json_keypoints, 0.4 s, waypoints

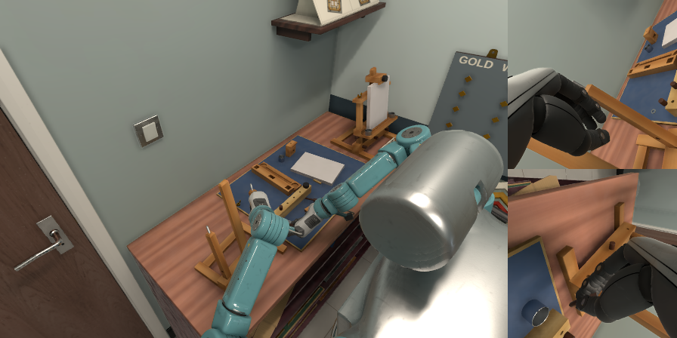R 462 -159 892, 73 -15 -67, -3 97 -25, 0, tips 16 38 124, 22 45 123, 7 59 126. L 505 -34 1023, 39 -11 -92, -73 57 -38, 8, tips 16 -36 124, 23 -58 125, 6 -58 125. Base. Camera 67 376 1696, 56 -53 -64, -72 -69 -6
{"right": {"points": [374.6, -140.5, 972.3, 462.5, -168.2, 894.8, 461.8, -148.9, 889.7], "thumb": [15.5, 38.3, 124.1], "index": [22.1, 44.5, 123.0], "middle": [7.2, 59.5, 125.7]}, "left": {"points": [458.3, -20.3, 1132.7, 494.5, -26.1, 1017.6, 514.6, -42.0, 1028.0], "thumb": [15.6, -35.5, 124.2], "index": [23.4, -58.2, 125.2], "middle": [6.4, -58.2, 124.9]}, "base": [0.0, 0.0, 0.000]}

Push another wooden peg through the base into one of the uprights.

{"right": {"points": [349.5, -124.3, 930.6, 456.9, -140.7, 878.6, 454.4, -122.1, 871.6], "thumb": [13.9, 43.4, 123.0], "index": [22.2, 46.9, 124.2], "middle": [5.7, 50.4, 121.7]}, "left": {"points": [468.1, -35.8, 1036.1, 501.5, -31.3, 920.1, 525.8, -40.6, 930.1], "thumb": [15.5, -35.5, 124.2], "index": [23.4, -58.4, 125.3], "middle": [6.4, -58.3, 125.0]}, "base": [-0.1, 0.0, 0.000]}
